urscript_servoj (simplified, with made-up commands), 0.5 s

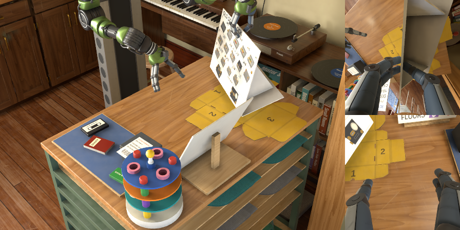R joints -6 -4 104 44 -74 70, 550 -94 141, 57 10 -82, 18 -98 0, 126, tips 0 -75 146, 12 75 146, -12 74 147. L joints -4 32 92 -27 -109 -118, 644 201 312, 1 -23 -97, 35 91 -21, 0, tips 0 6 144, 12 -9 146, -12 -8 146. Torso joints 788. Base. Camera 1917 -917 1160, -68 42 -60, 54 84 -4
right: servoj([-0.0986, -0.0698, 1.8136, 0.7756, -1.2908, 1.2162])
right: rq_move(0)
right: set_thumb([0.000, -0.075, 0.146])
right: set_index([0.012, 0.075, 0.146])
right: set_middle([-0.012, 0.074, 0.147])
left: servoj([-0.0640, 0.5608, 1.6131, -0.4696, -1.9073, -2.0508])
left: rq_move(255)
left: set_thumb([0.000, 0.006, 0.144])
left: set_index([0.012, -0.009, 0.146])
left: set_middle([-0.012, -0.008, 0.146])
set_torso([0.788])
set_base([0.000, 0.000, 0.0000])

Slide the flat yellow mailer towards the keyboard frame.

right: servoj([-0.3408, 0.0566, 1.5701, 0.7073, -1.0672, 1.3400])
right: set_index([0.012, 0.075, 0.147])
left: servoj([0.0414, 0.7365, 1.2942, -0.4924, -1.8431, -1.8414])
left: set_thumb([0.000, -0.004, 0.139])
left: set_index([0.012, 0.001, 0.142])
left: set_middle([-0.012, 0.002, 0.141])
set_base([0.000, 0.000, -0.0001])
